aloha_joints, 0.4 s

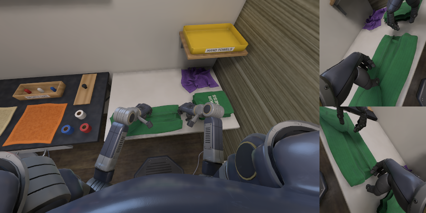R joints 22 -8 -8 109 25 -78 -48, 383 -188 884, -3 -1 -100, 83 55 -3, 37, tips 15 21 124, 21 72 125, 4 73 125, -12 73 122, -28 75 109. L joints -50 -3 27 107 8 -68 -11, 398 40 897, -1 0 -100, -83 56 1, 37, tips 15 -20 124, 21 -72 126, 4 -73 125, -12 -73 121, -27 -76 109. Torso joints 691. Base. Head -6 60. Camera 98 -7 1536, 50 -5 -87, -11 -99 0
[-0.867, -0.053, 0.465, 1.866, 0.145, -1.194, -0.192, 0.39, 0.015, -0.020, 0.124, 0.021, -0.072, 0.126, 0.004, -0.073, 0.125, -0.012, -0.073, 0.121, -0.027, -0.076, 0.109, 0.392, -0.143, -0.148, 1.905, 0.436, -1.353, -0.838, 0.38, 0.015, 0.021, 0.124, 0.021, 0.072, 0.125, 0.004, 0.073, 0.125, -0.012, 0.073, 0.122, -0.028, 0.075, 0.109, 0.691, 0.000, 0.000, 0.000, -0.106, 1.048]

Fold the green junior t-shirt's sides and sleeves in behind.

[-0.841, 0.181, 0.451, 1.640, 0.209, -1.224, -0.481, 0.39, 0.015, -0.021, 0.124, 0.021, -0.073, 0.126, 0.004, -0.074, 0.125, -0.012, -0.073, 0.121, -0.027, -0.076, 0.109, 0.407, -0.111, -0.086, 1.866, 0.574, -1.481, -1.126, 0.38, 0.015, 0.021, 0.124, 0.021, 0.073, 0.125, 0.004, 0.073, 0.125, -0.012, 0.073, 0.122, -0.028, 0.075, 0.109, 0.691, 0.000, 0.000, 0.000, -0.106, 1.048]
